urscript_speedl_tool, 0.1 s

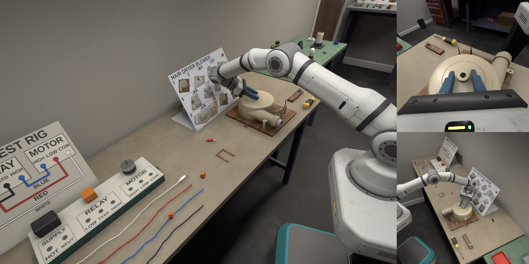R 242 591 967, 85 52 -10, -11 0 -99, 37. Base. Camera 701, -5 64 77, 100 8 0

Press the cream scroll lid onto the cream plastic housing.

speedl(in_tool([0.000, 0.000, 0.000, 0.00, 0.00, 0.00]), a=5)
rq_move(169)
set_base([0.000, 0.000, 0.00])
